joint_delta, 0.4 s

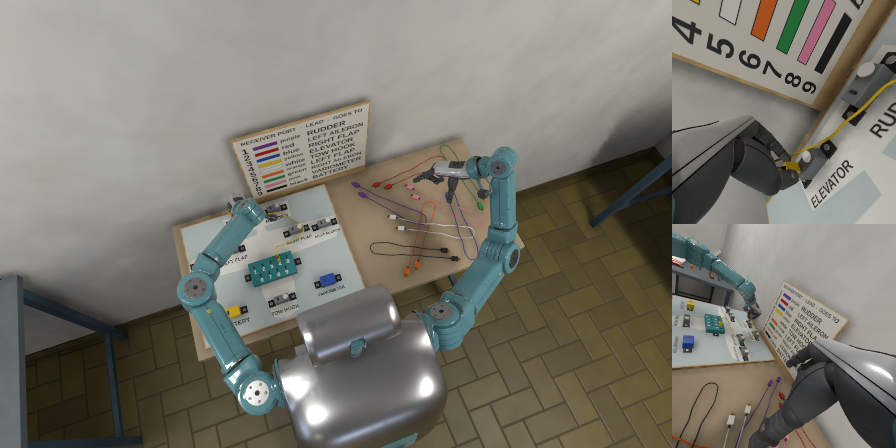R joints 66 60 -1 89 100 -106 -11, 471 -389 251, -4 31 -95, 75 63 17, 72, tips 15 -12 123, 16 105 124, 6 44 74. L joints 106 23 -101 73 51 -75 52, 692 212 65, 2 40 -92, -100 -3 -4, 4, tips 14 -34 124, 15 -62 125, 7 -44 67. Torso joints 227. Base. Camera -43 74 1356, 41 -13 -90, -33 -94 -2

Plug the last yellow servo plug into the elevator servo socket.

R499500500500500500499500t500500500i500500500m500500500 L480576569519573582474510t501507500i500494500m500501506 B500500500
